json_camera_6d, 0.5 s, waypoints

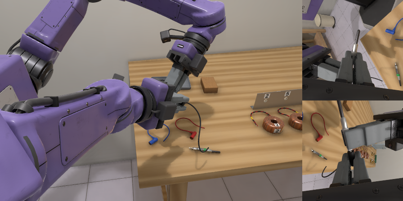R 69 4 512, 67 -2 74, 27 -92 -27, 11. L 43 -18 540, -48 88 3, 55 27 79, 9. Camera 494, -4 -82 -57
{"right": {"position": [0.069, 0.004, 0.512], "rotation": [-0.688, -0.388, 0.614, 0.275, -0.921, -0.275], "gripper": 0.011}, "left": {"position": [0.043, -0.018, 0.540], "rotation": [-0.688, -0.391, 0.612, 0.548, 0.273, 0.791], "gripper": 0.009}}

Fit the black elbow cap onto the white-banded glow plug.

{"right": {"position": [0.065, 0.001, 0.516], "rotation": [-0.698, -0.391, 0.600, 0.379, -0.913, -0.155], "gripper": 0.000}, "left": {"position": [0.045, -0.018, 0.536], "rotation": [-0.695, -0.378, 0.611, 0.616, 0.124, 0.778], "gripper": 0.000}}
